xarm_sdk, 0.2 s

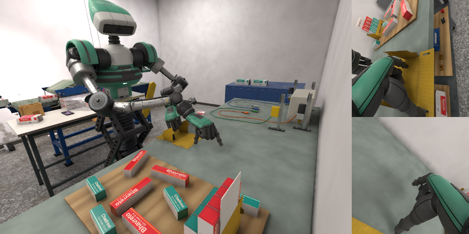R 647 -27 33, 21 -3 -98, 98 6 21, 72, tips 16 -12 123, 16 105 124, 6 44 74, -10 40 66, -22 39 60. L 439 5 10, 23 15 -96, -58 82 -1, 74, tips 14 14 121, 15 -106 123, 6 -43 74, -10 -40 66, -21 -39 60. Base. Camera 965 -585 376, -62 71 -33, 76 64 -5
right.set_servo_cartesian([646.9, -27.0, 32.9, 167.8, 2.5, 93.2])
right.set_gripper_position(634)
right.move_thumb(15.5, -12.2, 123.0)
right.move_index(15.6, 105.1, 123.9)
right.move_middle(5.9, 43.6, 74.5)
right.move_ring(-9.5, 39.8, 66.5)
right.move_little(-21.6, 39.2, 59.9)
left.set_servo_cartesian([438.7, 4.8, 10.4, -179.3, 15.6, -144.5])
left.set_gripper_position(654)
left.move_thumb(14.3, 14.1, 121.4)
left.move_index(15.2, -106.5, 123.1)
left.move_middle(6.2, -43.1, 74.1)
left.move_ring(-9.7, -40.3, 65.9)
left.move_little(-20.9, -38.5, 60.2)
base.move(0.0, 0.0, 0.0)

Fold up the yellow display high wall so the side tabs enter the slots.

right.set_servo_cartesian([649.0, -27.3, 20.5, 167.7, 2.4, 93.2])
right.move_thumb(15.6, -12.3, 123.3)
right.move_index(15.7, 104.8, 124.0)
right.move_middle(6.0, 43.6, 74.4)
right.move_ring(-9.5, 39.8, 66.3)
right.move_little(-21.5, 39.3, 59.8)
left.set_servo_cartesian([437.6, 6.7, 0.3, -180.9, 15.3, -144.6])
left.set_gripper_position(521)
left.move_thumb(18.6, 7.8, 122.9)
left.move_index(18.1, -91.5, 127.1)
left.move_middle(6.2, -43.1, 74.0)
left.move_ring(-10.4, -40.3, 65.7)
left.move_little(-20.6, -38.5, 60.1)
base.move(0.1, -0.1, 0.0)
